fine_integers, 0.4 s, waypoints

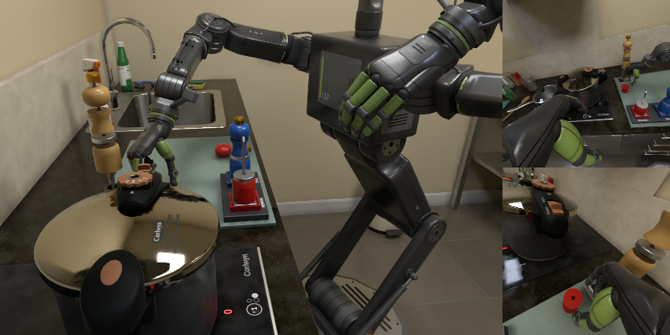R 602 51 86, -10 33 -94, 96 28 -1, 35, tips 15 12 125, 15 81 125, 6 43 74, -10 40 66, -22 39 60. L 336 370 298, 0 -38 -92, -100 0 0, 70, tips 15 -4 124, 21 -89 125, 4 -89 125, -13 -90 122, -27 -92 108. Base. Camera 747 791 487, -40 -80 -44, -89 45 0
60234,5143,8606,-16988,-22744,-2960,3479,1517,1245,12455,1515,8114,12530,628,4334,7433,-972,4032,6634,-2152,3926,5981,33560,37039,29837,20096,-20095,4015,7049,1525,-371,12437,2081,-8930,12517,397,-8909,12504,-1280,-8977,12181,-2742,-9195,10819,0,0,0

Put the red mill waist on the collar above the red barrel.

59716,6928,4082,-16984,-22743,-2957,3485,1524,1232,12454,1536,8106,12568,656,4335,7400,-974,3987,6571,-2128,3918,5958,33552,37051,29824,20101,-20107,4013,7082,1535,-324,12441,2086,-8924,12516,397,-8891,12502,-1284,-8969,12184,-2743,-9215,10862,16,18,5
